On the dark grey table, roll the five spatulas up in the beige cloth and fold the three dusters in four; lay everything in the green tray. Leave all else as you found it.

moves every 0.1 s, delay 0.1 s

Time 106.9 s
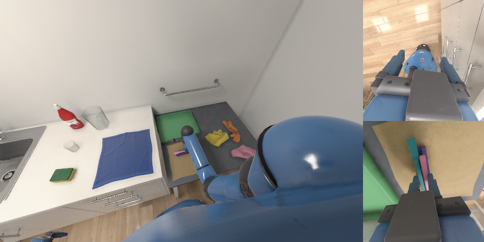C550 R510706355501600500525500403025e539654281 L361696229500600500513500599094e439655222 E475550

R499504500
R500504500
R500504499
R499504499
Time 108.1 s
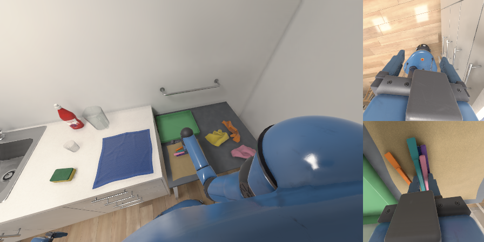C550 R509710355500600500525500403025e539654281 L361696229500600500513500599094e439655222 E475550

hold
hold
hold
hold
hold
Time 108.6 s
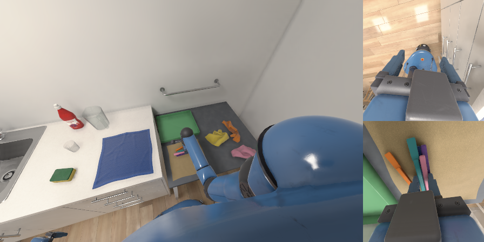C550 R509710355500600500525500403025e539654281 L361696229500600500513500599094e439655222 E475550

R501500500500500500511
hold
hold
hold
hold
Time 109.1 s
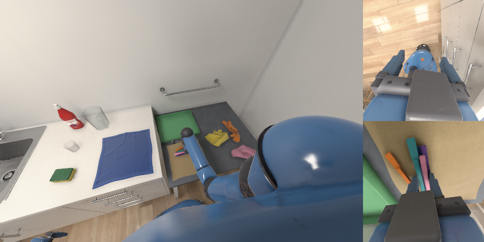C550 R509710355500600500525500403037e539654281 L361696229500600500513500599094e439655222 E475550

hold
hold
hold
hold
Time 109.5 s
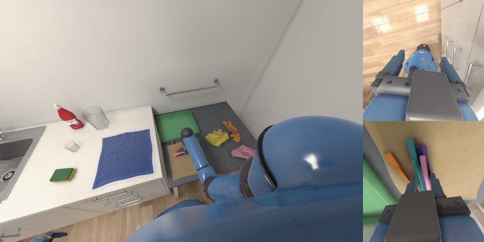C550 R509710355500600500525500403036e539654281 L361696229500600500513500599094e439655222 E475550

hold
hold
hold
hold
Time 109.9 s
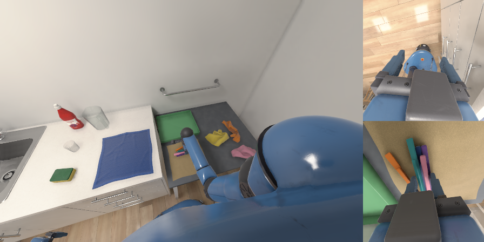C550 R509710355500600500525500403036e539654281 L361696229500600500513500599094e439655222 E475550

hold
R500498499
R500492499
R500486500
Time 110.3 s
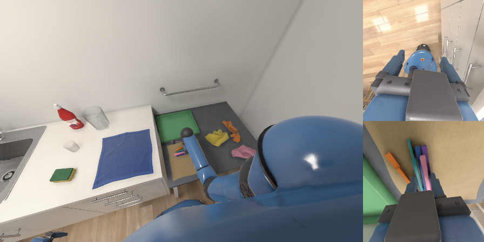C550 R509710355500600500525500403036e539654281 L361696229500600500513500599094e439655222 E475550

R499483501
R499484500
R500490500
hold
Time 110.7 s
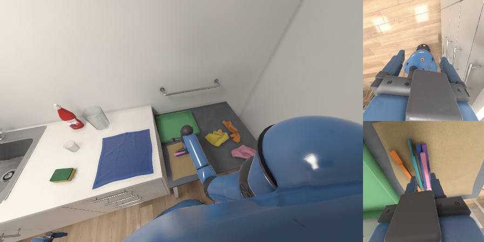C550 R509703355500600500525500403036e539654281 L361696229500600500513500599094e439655222 E475550

hold
hold
R500500502500499500540
R501501504500499500540
R502501506500499500540
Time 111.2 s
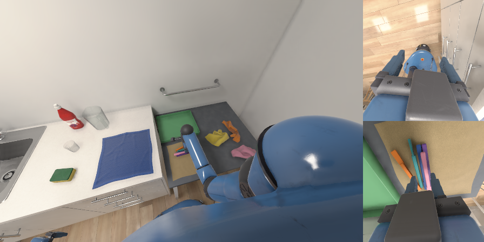C550 R509703356500600500526500403036e539654282 L361696229500600500513500599094e439655222 E475550

R502502507499499500540
R502503507499499500538
R502503507
R502505505
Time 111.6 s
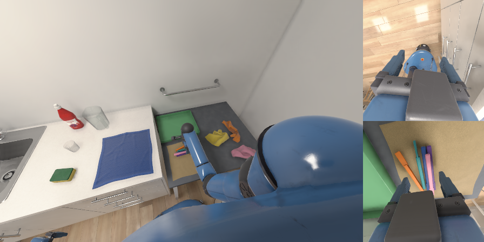C550 R510704358500600499527499404085e538653284 L361696229500600500513500599094e439655222 E475550

R501507501
R500508499
R500509500
R500509500
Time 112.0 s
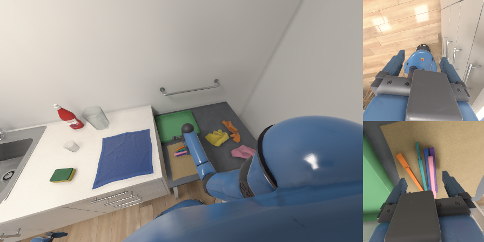C550 R510707359500600499527499404094e538653285 L361696229500600500513500599094e439655222 E475550

R500509500
R500508500
R500508500
R500507499
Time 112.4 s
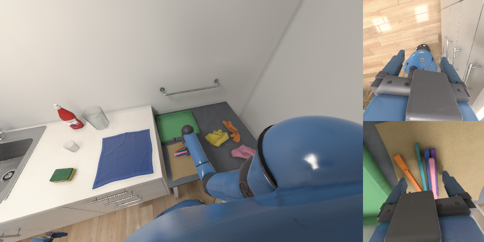C550 R510711360500600499527499404094e538653285 L361696229500600500513500599094e439655222 E475550

R500504500
R500502500
hold
hold
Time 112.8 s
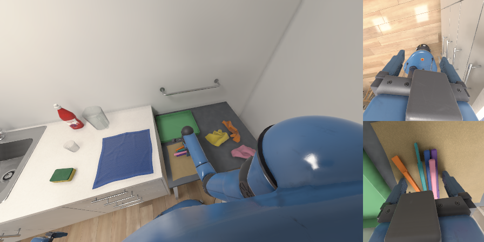C550 R510713360500600499527499404094e538653285 L361696229500600500513500599094e439655222 E475550

R501500499500500499497
R501500498
R500499498
R501499497501500500496
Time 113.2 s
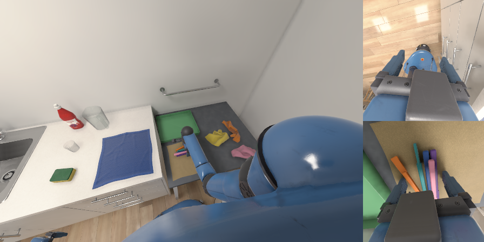C550 R511713359501600499527499404091e538653285 L361696229500600500513500599094e439655222 E475550

R501500497
R501500497500501500497
R501499497
R501500497500500500497
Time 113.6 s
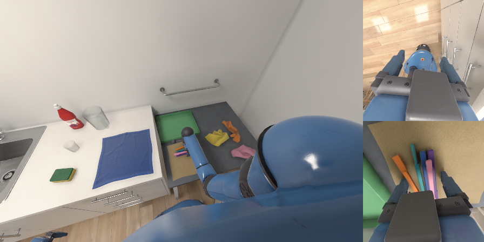C550 R511713358501600500527500404087e538653283 L361696229500600500513500599094e439655222 E475550

R501500496
R501500496500501500497
hold
R500499499500500500497
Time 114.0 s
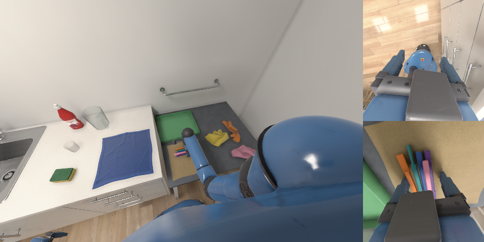C550 R511713356501600500526500403081e539654282 L361696229500600500513500599094e439655222 E475550

hold
R500500500500500500497
R500500500
R500500500500500500497
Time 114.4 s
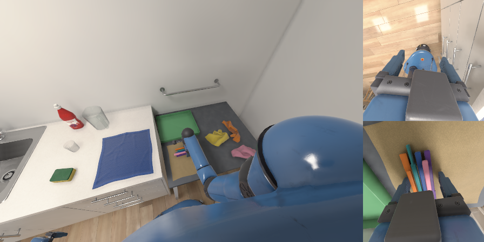C550 R511713356501600500526500403075e539654281 L361696229500600500513500599094e439655222 E475550

hold
R500499500500500500497
hold
R500500500500500500497
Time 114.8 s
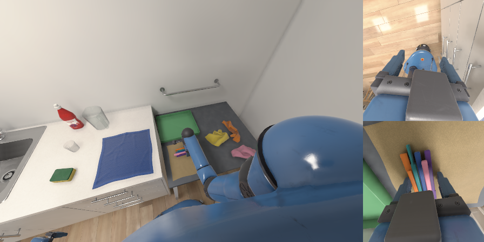C550 R511713356501600500526500403069e539654281 L361696229500600500513500599094e439655222 E475550

hold
R500500500500500500497
hold
R500499500500500500497
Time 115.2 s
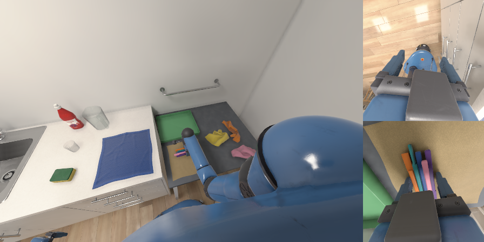C550 R511713356501600500526500403063e539654281 L361696229500600500513500599094e439655222 E475550

hold
R500500500500500500497
hold
R500500499500500500497
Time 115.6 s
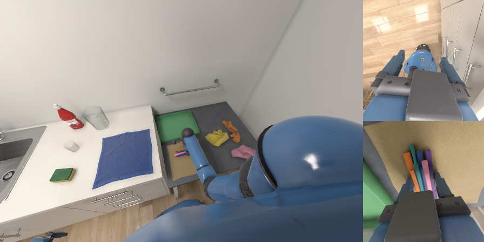C550 R511713356501600500526500403057e539654282 L361696229500600500513500599094e439655222 E475550

hold
R500500500500500500497
hold
hold
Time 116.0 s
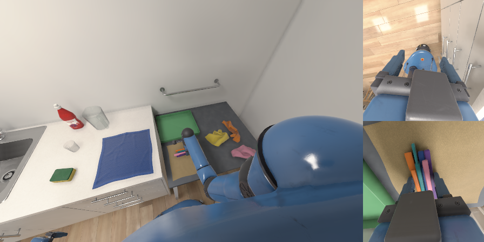C550 R511713356501600500526500403052e539654281 L361696229500600500513500599094e439655222 E475550

hold
R500500500500500500497
R500500500500500500496
hold
R501500500501500500496
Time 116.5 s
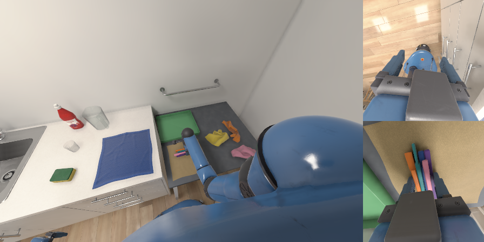C550 R511713356501600500526500403051e539654282 L361696229500600500513500599094e439655222 E475550

hold
R500500500500500500500
hold
R500500500500500500509
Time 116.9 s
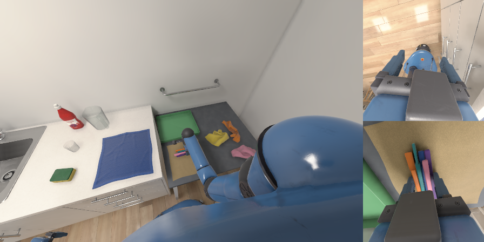C550 R511713356501600500526500403051e539654281 L361696229500600500513500599094e439655222 E475550

hold
hold
hold
hold
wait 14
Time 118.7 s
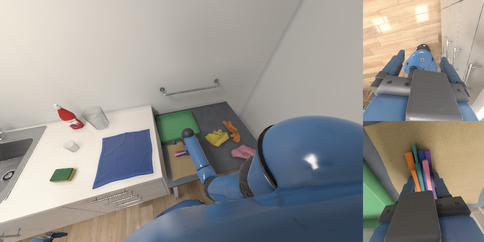C550 R511713356501600500526500403051e539654281 L361696229500600500513500599094e439655222 E475550

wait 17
R500499499
R501499498
R501499496
R501499494
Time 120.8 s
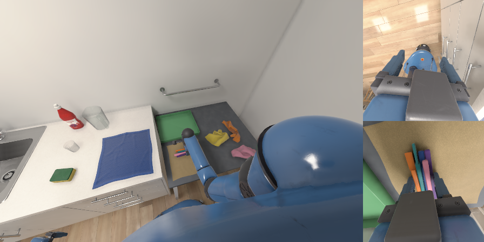C550 R512713356501600501526500403051e539654281 L361696229500600500513500599094e439655222 E475550

R502499494
R502499494
R501499495
R501500494
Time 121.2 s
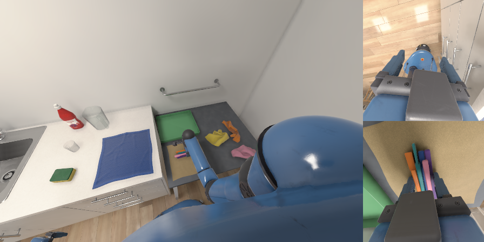C550 R512713353501600501526500403051e540654278 L361696229500600500513500599094e439655222 E475550

R502500494
R502500495
R501500496
R501500497
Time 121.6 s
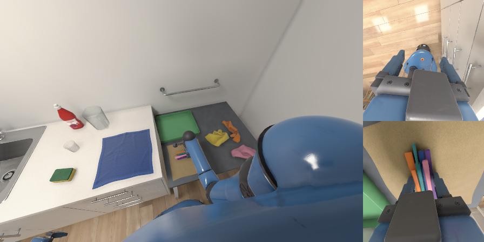C550 R513713351501600500526500403051e541655276 L361696229500600500513500599094e439655222 E475550

hold
R500500499
hold
R500500500
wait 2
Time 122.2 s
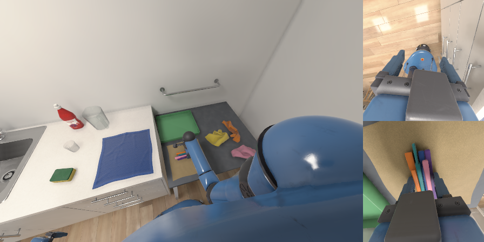C550 R513713350501600500526500403051e541655275 L361696229500600500513500599094e439655222 E475550

hold
hold
hold
hold
R500500500500500500513
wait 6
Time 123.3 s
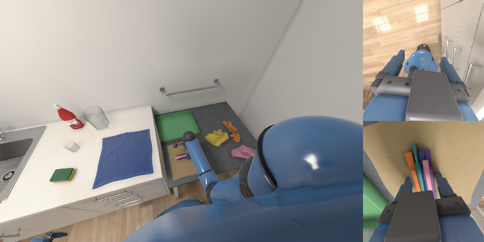C550 R513713350501600500526500403064e541655275 L361696229500600500513500599094e439655222 E475550

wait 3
R500496500 L505495508500502501500
R500492500 L511490517501505502500
R500489500 L517485527501507504500
R500486500 L521481534501509505500
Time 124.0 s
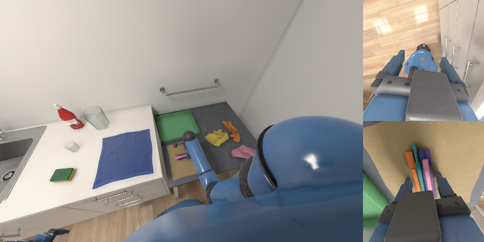C550 R513711350501600500526500403064e541655275 L363694232498600500516500599094e441655222 E475550

R500485500 L523479537502510505500
R500485500 L523479537502510505500
R500485500500499500500 L523479537502510505500
R501486500500497500500 L524481535502510504500
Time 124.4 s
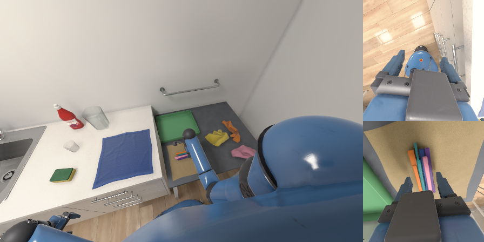C550 R513705350501600501526500403064e541655276 L373685248490599503530500595094e448655220 E475550

R502489502500492500500 L525485532503511504500
R504491503501486499500 L526488529503512504500
R505492503501484498500 L526489527504512504500
R505493503501484498500 L526489527504511504500
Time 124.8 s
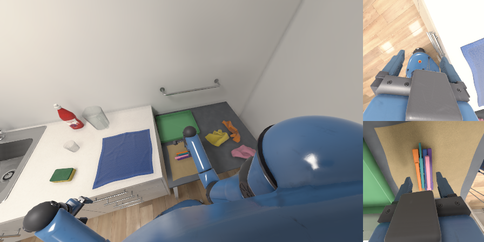C550 R514700351501600501538501407064e541655276 L384678262484598508546500589094e453655217 E475550

R504492504501484499500 L526489527504511504500
R504492504501484499500 L526489527504512504500
R504492504501484498500 L527490527504512504500
R504493504501484498500 L526490527503511504500
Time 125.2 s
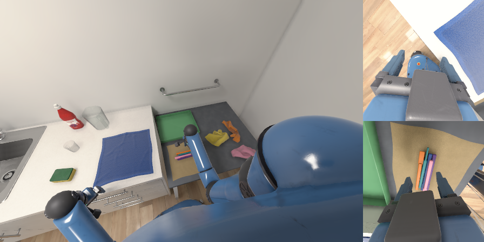C550 R516696352503600504560501420064e541655277 L395673274480596517560499580094e455654213 E475550

R504493504501484499500 L526489527503511504500
R505492504501484499500 L527489527504512503500
R504492504501484498500 L527490527504511503500
R503493503502484498500 L526491526503510503500
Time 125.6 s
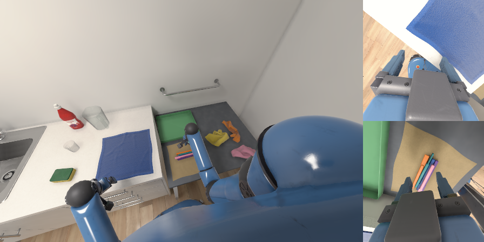C550 R518693354504600506578501437064e541654278 L407668286477594525573500568094e452654211 E475550

R503494503502484499500 L526494524503508502500
R503495504502484500500 L526498521502507501500
R502496505503484500500 L525499520502506501500
R502496504503484500500 L525499520502506500500
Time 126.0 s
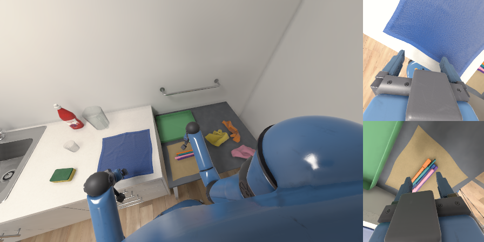C550 R519690356503599510591501458064e541654277 L419666297477592531582500558094e449655213 E475550

R502495504503484500500 L526499520502506500500
R501495504503484500500 L526498520502506500500
R501495504503484500500 L526499520501506500500
R502495504503484500500 L526499520501506501500
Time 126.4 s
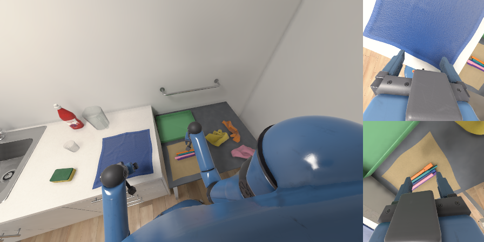C550 R520689358500599515598502482064e542655276 L431665306480591536586500550094e447655218 E475550

R502496504503484499500 L526499520502506501500
R501496504503484499500 L526499520502506500500
R501495504502484500500 L525499519502506500500
R502495504502485500500 L525498520502506501500
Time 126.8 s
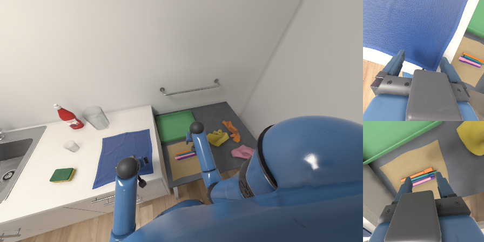C550 R520687360497598519600502507064e542655275 L442665315482590539591500542094e447655224 E475550

R502495504503485500500 L526498520502506501500
R501496504503485500500 L525499519502506500500
R501497503502487500500 L520499515501505500500
R501497502502491500500 L515499511501504500500
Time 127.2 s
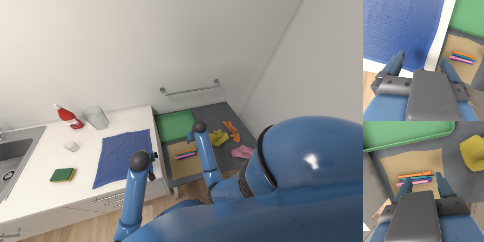C550 R521685361492597522595501531064e543655276 L453665323484589544594500534094e449655231 E475550

R500498501501495500500 L508499506
hold
hold
hold
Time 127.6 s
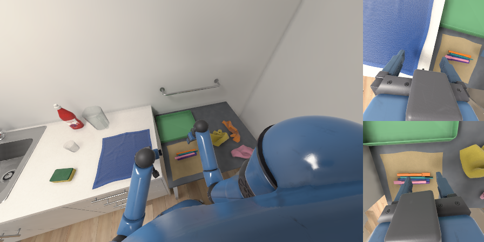C550 R521684362490597522592501539064e543655276 L457664326486588545595500531094e450654234 E475550

hold
B500500499
B500501491
B499503477
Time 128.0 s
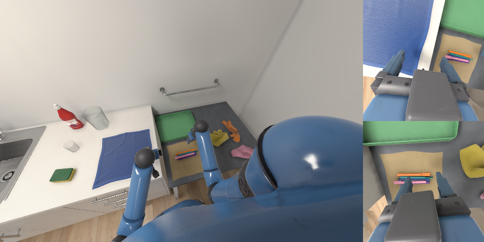C550 R521684362490597522592501539064e543655276 L457664326486588545595500531094e450654234 E475550

B499505461
B499507449
B499508439
B499509434
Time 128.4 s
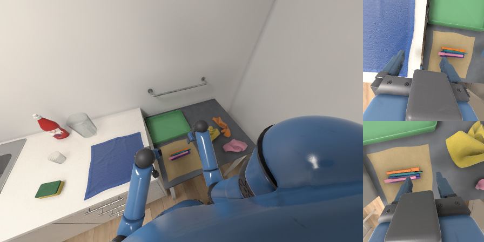C550 R521684362490597522592501539064e542655277 L457664326486588545595500531094e450654233 E475550

B499509433
B499509437
B499507444
B499505456
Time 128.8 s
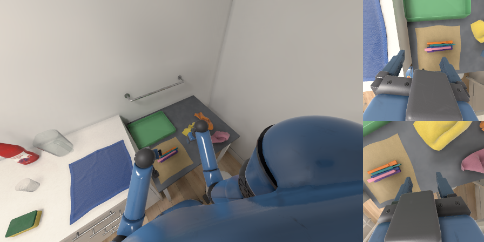C550 R521684362490597522592501539064e542655277 L457664326486588545595500531094e450654233 E475550

B499504470
B500502486
hold
hold
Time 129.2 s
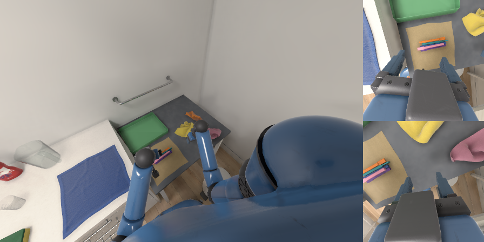C550 R521684362490597522592501539064e542655276 L457664326486588545595500531094e450654234 E475550

R500500500
hold
hold
E505501
